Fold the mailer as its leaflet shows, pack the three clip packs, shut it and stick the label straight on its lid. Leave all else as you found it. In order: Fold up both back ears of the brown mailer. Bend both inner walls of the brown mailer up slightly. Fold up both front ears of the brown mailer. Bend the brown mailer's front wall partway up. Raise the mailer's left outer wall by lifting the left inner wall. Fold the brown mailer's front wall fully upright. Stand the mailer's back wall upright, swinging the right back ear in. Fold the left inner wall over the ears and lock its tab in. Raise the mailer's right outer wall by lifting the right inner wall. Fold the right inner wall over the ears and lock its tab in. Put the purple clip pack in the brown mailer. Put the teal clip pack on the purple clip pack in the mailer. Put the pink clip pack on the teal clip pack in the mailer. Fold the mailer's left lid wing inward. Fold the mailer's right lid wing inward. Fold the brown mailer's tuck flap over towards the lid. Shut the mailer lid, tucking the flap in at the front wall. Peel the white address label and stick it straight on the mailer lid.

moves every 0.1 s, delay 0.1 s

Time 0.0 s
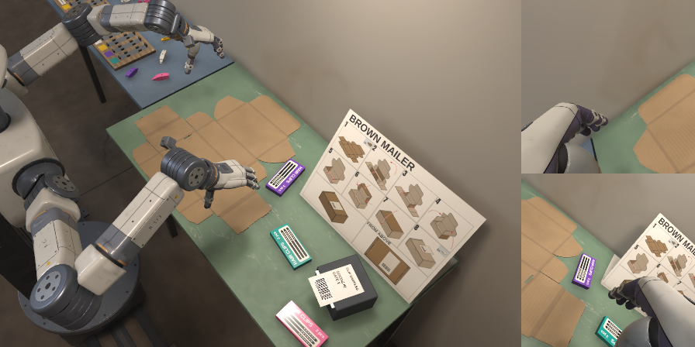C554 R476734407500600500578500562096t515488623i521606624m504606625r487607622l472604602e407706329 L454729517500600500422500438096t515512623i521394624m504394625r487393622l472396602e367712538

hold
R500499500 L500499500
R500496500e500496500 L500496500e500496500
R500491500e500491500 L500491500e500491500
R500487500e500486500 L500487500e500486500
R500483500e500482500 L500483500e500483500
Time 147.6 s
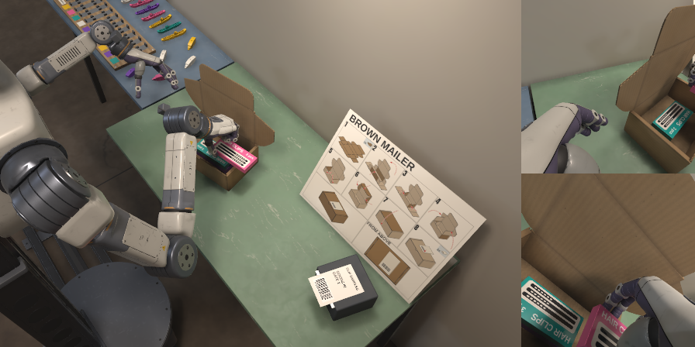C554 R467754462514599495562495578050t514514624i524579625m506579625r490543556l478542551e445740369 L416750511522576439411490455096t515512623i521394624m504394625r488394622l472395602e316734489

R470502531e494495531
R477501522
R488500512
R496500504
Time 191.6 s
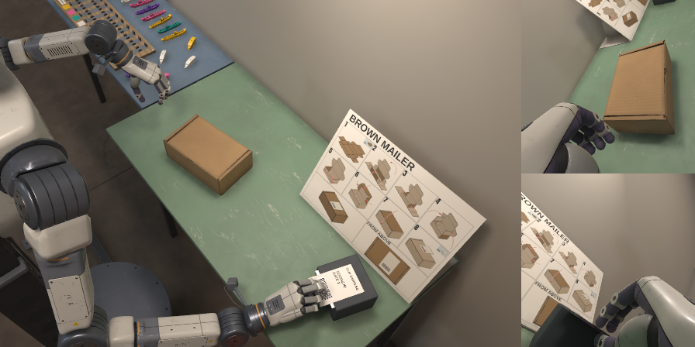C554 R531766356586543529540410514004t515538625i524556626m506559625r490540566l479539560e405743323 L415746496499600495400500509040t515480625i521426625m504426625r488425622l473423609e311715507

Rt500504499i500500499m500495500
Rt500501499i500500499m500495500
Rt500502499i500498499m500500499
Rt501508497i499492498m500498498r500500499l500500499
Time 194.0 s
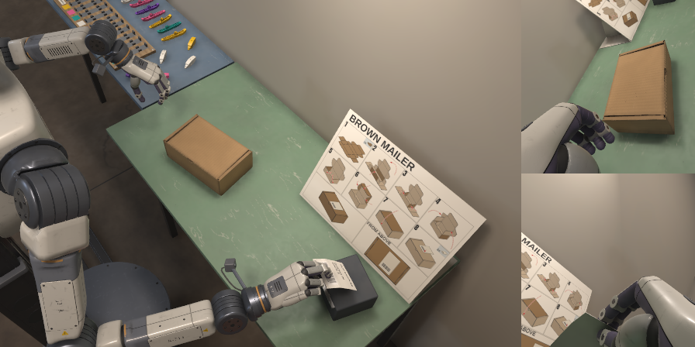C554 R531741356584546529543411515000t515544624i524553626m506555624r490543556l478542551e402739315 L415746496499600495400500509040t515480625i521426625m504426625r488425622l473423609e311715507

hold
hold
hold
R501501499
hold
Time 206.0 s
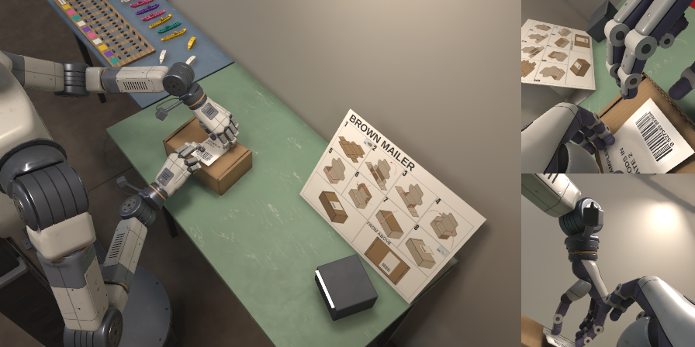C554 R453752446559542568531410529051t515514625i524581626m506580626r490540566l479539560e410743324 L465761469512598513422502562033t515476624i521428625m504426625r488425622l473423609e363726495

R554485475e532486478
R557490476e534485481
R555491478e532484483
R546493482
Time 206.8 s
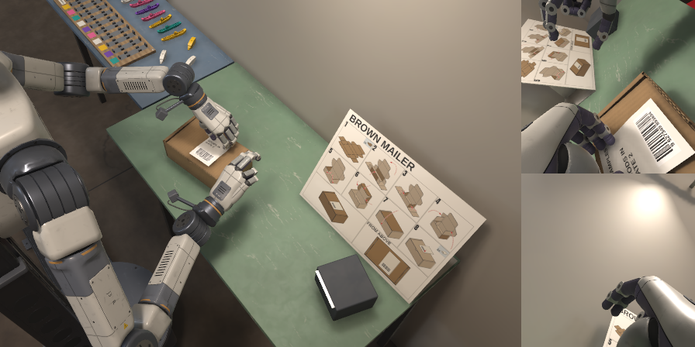C554 R490742429559542569531410529060t515509624i524584625m507584626r490540566l479539560e432732311 L466761469512598513422502562034t515476624i521428625m504426625r488425622l473423609e363726495

hold
hold
hold
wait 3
Lt500505500
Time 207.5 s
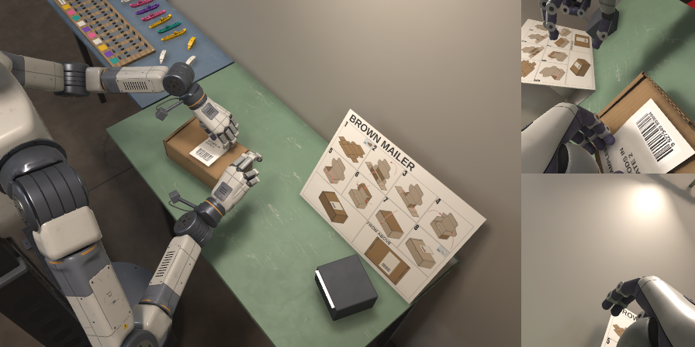C554 R490742429559542568531409529060t515509624i524584625m507584626r490540566l479539560e432732311 L465761469512598513422502562034t515476624i521428625m504426625r488425622l473423609e363726495

L499505503i500496500m500498500r500499500l500499500
L499503502t500507501i500495500m500497500r500498500l500498500
L499502502r500497500
L500501501t500505501i501496501r500498500l500498500
Lt500505501i501497501l500499500
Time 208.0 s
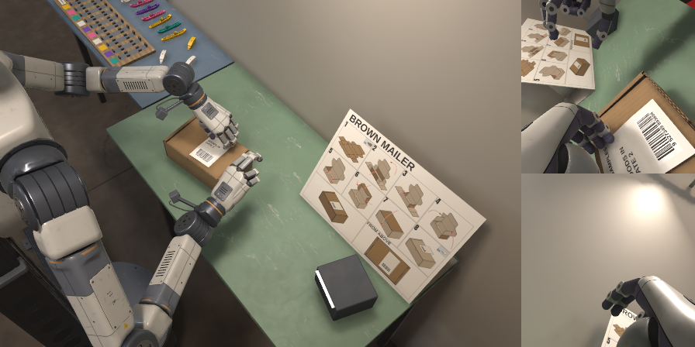C554 R490742429559542568531410529060t515509624i524584625m507584626r490540566l479539560e432732311 L465761470512598513422501562041t515480624i521425625m504424625r488424622l472422609e363726495

L499500500
L499499500t500503500
R500501500 L500499499t500500499i500498500
L499498498i500499500
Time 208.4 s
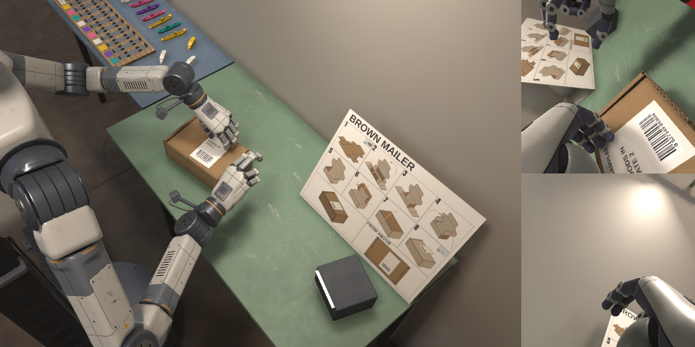C554 R490742429559542568531410529060t515509624i524584625m507584626r490540566l479539560e432732311 L465761470511598513422501562047t515485625i521423626m504423625r488423622l472421609e363726495

L496499495t500498500i500501500
L492502491t500499500
L489503488
L488503486
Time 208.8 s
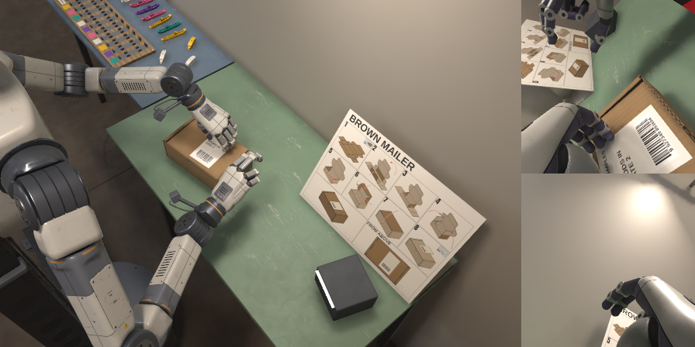C554 R490743429559542568531410529060t515509624i524584625m507584626r490540566l479539560e432732311 L464761468511598513421501562046t515484624i521422626m504423625r488423622l472421609e362726495

L489503486
L488503486
L488503487i500500499
L488503487
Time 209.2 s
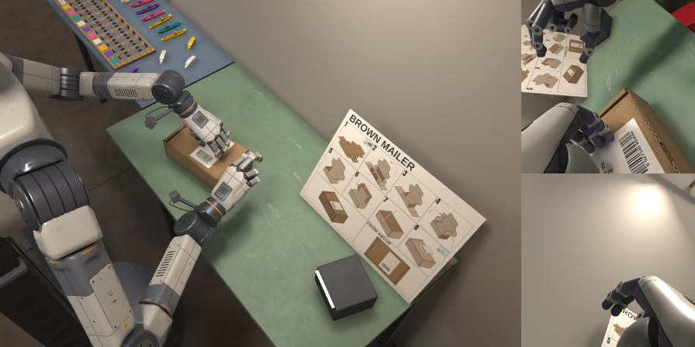C554 R490742429559542568531410529060t515509624i524584625m507584626r490540566l479539560e432732311 L459762462512598513421501562045t515483624i521423626m504423625r488423622l472421609e358729494

L490503488
L492502491
L494502494
hold
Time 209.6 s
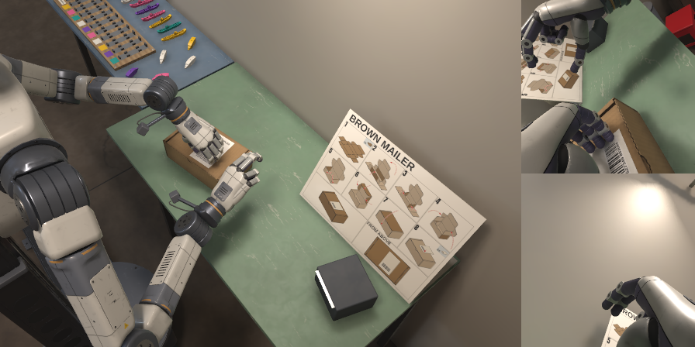C554 R490742429559542568531410529060t515509624i524584625m507584626r490540566l479539560e432732311 L454762456512598513422501562045t514483624i521423625m504423625r488423622l472421609e356730493

Li500500501
hold
Lt501500501
L500496500t500512500i501486500m500488500r500488500l500488499
L500487500i501483500r500487500
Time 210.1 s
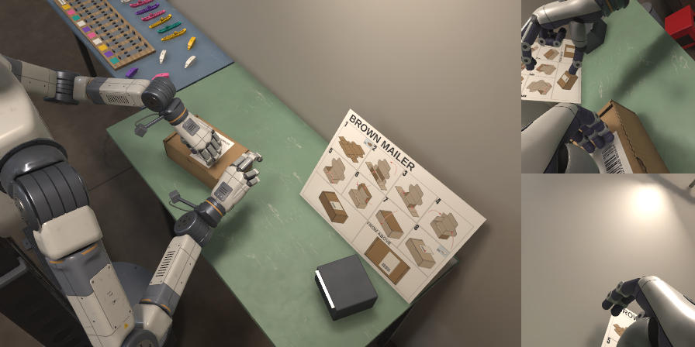C554 R490742429559542568531410529060t515509624i524584625m507584626r490540566l479539560e432732311 L454762456512598513422501562045t515483624i521424625m504423625r488423622l472421609e355731492

L497477505500497500500i500488500m500490500
L487471512498492501500i500498500
L477471521496486502500t500502500
L468477529495481502500
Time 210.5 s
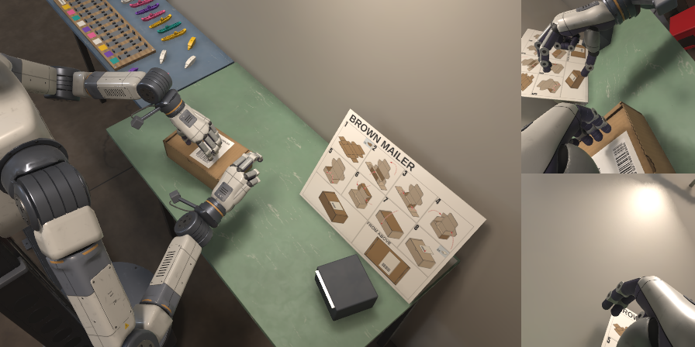C554 R490743429559542568531410529060t515509624i524584625m507584626r490540566l479539560e432732311 L451753458510599513418501557070t515495624i521409626m504411625r488410622l472409608e354729495

L463481534495478503500
L462483534495478503500
L464484532495478503500
L466484531495479503500
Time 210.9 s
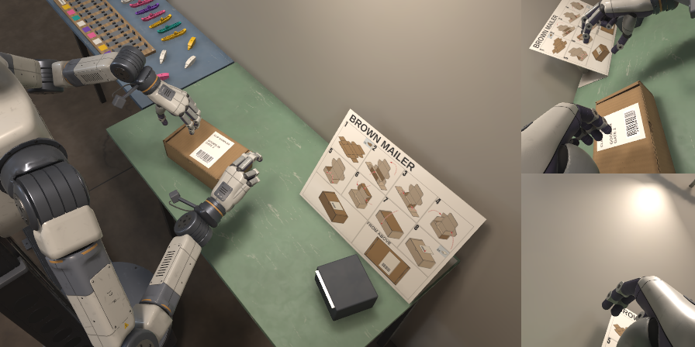C554 R490742429559542569531410529060t515509624i524584625m507584626r490540566l479539560e432732311 L436744471504600507405502530070t515496624i521410626m504411625r488410622l472409608e339727500

L471486526496483502500
L478490519497487502500
L487494512498492501500
L495498505499497501500
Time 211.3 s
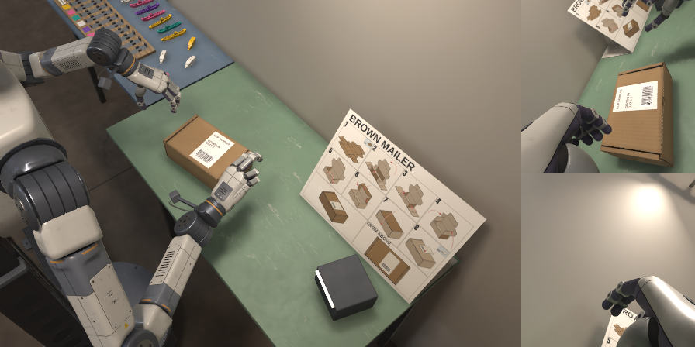C554 R490742429559542569531410529060t515509624i524584625m507584626r490540566l479539560e432732311 L423738482500600501400500503070t515496624i521410626m504411625r488410622l472409608e326724503

hold
hold
hold
hold
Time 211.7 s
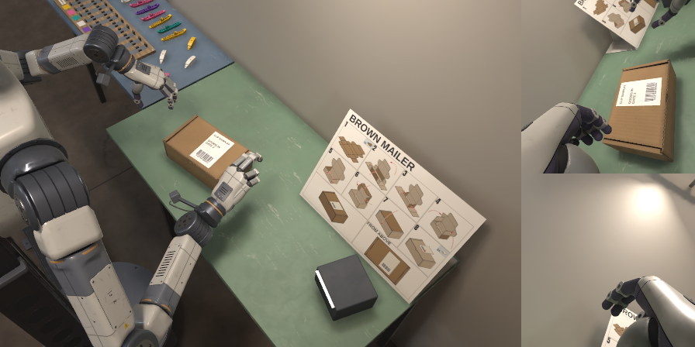C554 R490743429559542568531410529060t515509624i524584625m507584626r490540566l479539560e432732311 L421737483499600500400499500070t515496624i521410626m504411625r488410622l472409608e325723504

hold
hold
hold
hold
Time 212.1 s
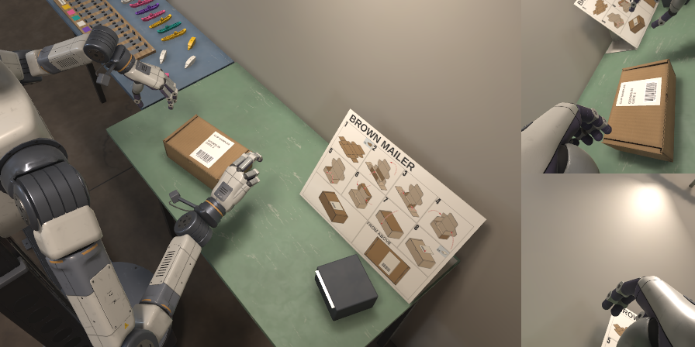C554 R490743429559542568531410529060t515509624i524584625m507584626r490540566l479539560e432732311 L421737483499600500400499501070t515496624i521410626m504411625r488410622l472409608e325723504

hold
hold
hold
hold
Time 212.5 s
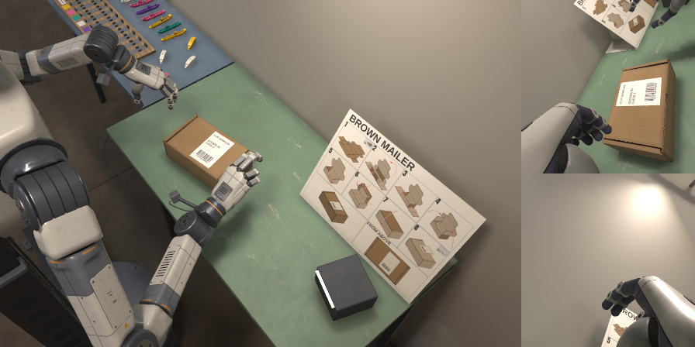C554 R490743429559542568531410529060t515509624i524584625m507584626r490540566l479539560e432732311 L421737483499600500400499501070t515496624i521410626m504411625r488410622l472409608e325723504

done
